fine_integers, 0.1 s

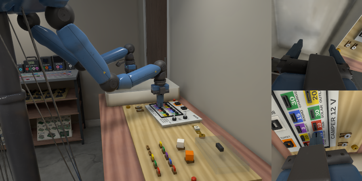R 589 -281 51, 0 0 -100, -90 44 0, 4. L 617 20 133, 0 0 -100, -34 -94 0, 94. Base. Camera -293 -1116 497, 62 74 -28, 76 -65 -4
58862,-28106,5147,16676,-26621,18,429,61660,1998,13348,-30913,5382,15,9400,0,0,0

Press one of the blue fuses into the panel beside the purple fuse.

58784,-28072,5203,16672,-26604,38,29,61573,2030,13402,-30915,5382,-2,9400,-19,8,0
